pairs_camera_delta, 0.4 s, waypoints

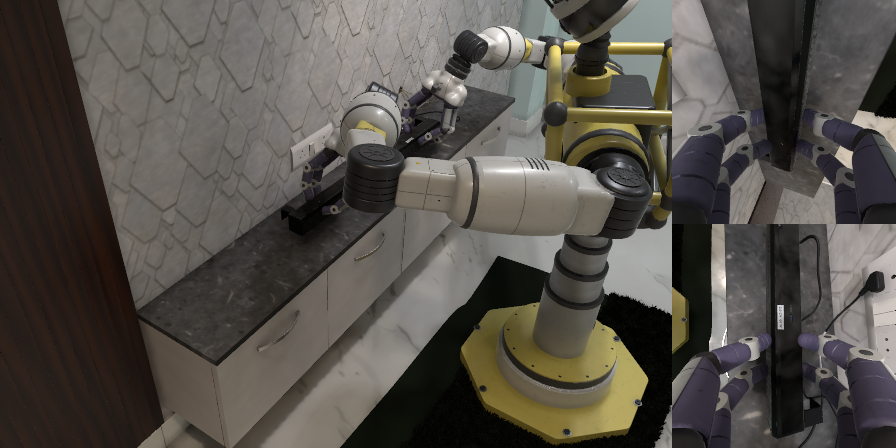R 287 -315 2207, -45 79 42, -75 -59 29, 41, tips 30 -31 234, 29 35 231, -29 38 234, -29 -39 234. L -36 -70 1866, -45 79 42, 75 59 -30, 50, tips 30 40 234, 29 -36 235, -29 -34 231, -29 33 234. Camera 1119, 0 -81 -58

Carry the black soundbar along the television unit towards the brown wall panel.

R: position x=+1 y=-4 z=-1 rotation rx=+0.7 ry=+0.5 rz=-0.1 grip=-15 thumb thumb_x=+0 thumb_y=+32 thumb_z=-14 index index_x=+0 index_y=-41 index_z=-16 middle middle_x=+0 middle_y=-50 middle_z=-23 ring ring_x=+0 ring_y=+50 ring_z=-22 | L: position x=+1 y=-4 z=-1 rotation rx=+1.6 ry=+0.6 rz=-0.9 grip=-15 thumb thumb_x=+0 thumb_y=-35 thumb_z=-13 index index_x=+0 index_y=+52 index_z=-25 middle middle_x=+0 middle_y=+40 middle_z=-15 ring ring_x=+0 ring_y=-47 ring_z=-22
